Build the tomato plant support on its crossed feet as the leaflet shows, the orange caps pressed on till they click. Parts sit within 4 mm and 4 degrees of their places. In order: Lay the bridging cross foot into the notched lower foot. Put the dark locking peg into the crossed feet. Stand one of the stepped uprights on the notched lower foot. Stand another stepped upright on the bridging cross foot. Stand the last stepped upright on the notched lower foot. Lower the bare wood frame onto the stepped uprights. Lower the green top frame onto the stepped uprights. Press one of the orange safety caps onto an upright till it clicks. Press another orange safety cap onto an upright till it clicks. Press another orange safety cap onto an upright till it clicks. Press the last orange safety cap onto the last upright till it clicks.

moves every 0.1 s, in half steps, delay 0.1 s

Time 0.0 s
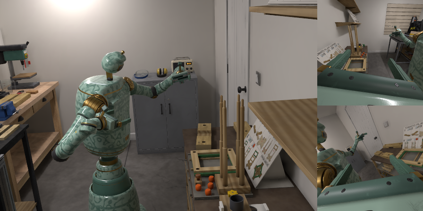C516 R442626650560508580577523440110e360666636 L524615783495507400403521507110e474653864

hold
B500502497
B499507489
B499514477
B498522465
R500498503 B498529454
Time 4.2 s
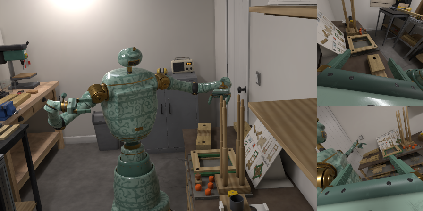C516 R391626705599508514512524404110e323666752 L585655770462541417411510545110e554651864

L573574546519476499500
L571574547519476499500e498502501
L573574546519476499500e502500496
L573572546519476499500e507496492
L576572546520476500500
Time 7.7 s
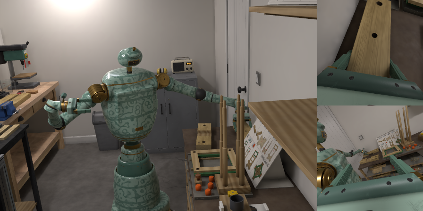C516 R391626705599508514512524404110e323665752 L631713788501571429400500499095e561656840

L487412502492498499500e489480570
L472392506484498499500e481478586
L463384510477498499500e473478589
L459386515476496501500e469484580
L470388527476496501500e466498562
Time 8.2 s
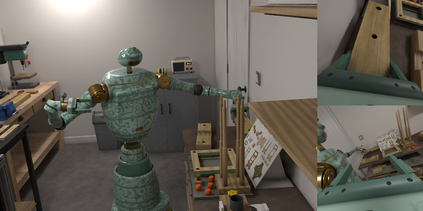C516 R391626705599508514512524404110e323666752 L626692788503566425400501497095e558651858

L483384537474496499500e470504544
L493386548473494497500
L493388552473492497500
L492392553473492497500
L492396553474492499500
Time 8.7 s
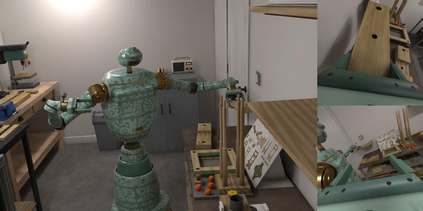C516 R391626705599508514512524404110e323665752 L621661799508548413400501491095e549651871

L495418544477492499500
L495442531483494497500
L499468518489498498500
L500484507
hold
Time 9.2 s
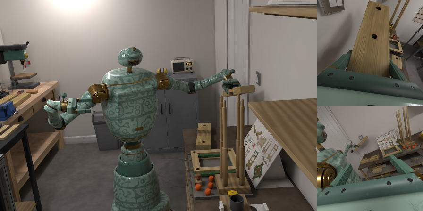C516 R391626705599508514512524404110e323665752 L620646807512537408401501487095e547652874

hold
L498496501494500499500
hold
L498494501
R498492501e505500496 L497486502e500494503
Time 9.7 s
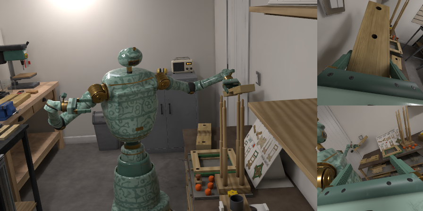C516 R391626705599508514512524404110e323665752 L620646807512536408401500487095e547652874

R497478502e507492492 L497472502494500499500e498478507
R495462504e509478491 L497456502e499462508
R497450502e506466491 L497446502e500450507
R498442501e503458488 L497436502e500444507
R498448501e501458492 L498444501e502450506
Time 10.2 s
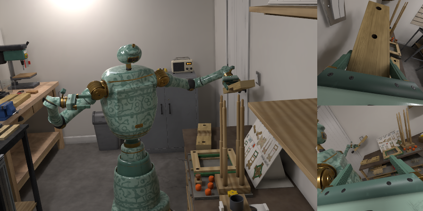C516 R391618705599508514512523404110e324661750 L620638807512535407401500487095e547644875

R497458500e500462497 L498454501e501456504
R499460498e502462499 L498456501e500458503
R500458500e500458500 L497454500e500456503
R498454501e500456500 L497450500e500452503
R497456500e500456500 L497452500e501452504
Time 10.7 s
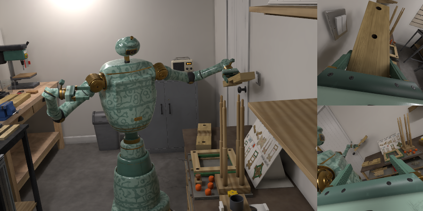C516 R391606705599508515512524404110e324650749 L620626807512535407401500487095e547631877

R499464498e501460502 L500460500e500456503
R499478498e502472506 L500476500e498468501
R499492498e502488503 Le500488500
hold
hold
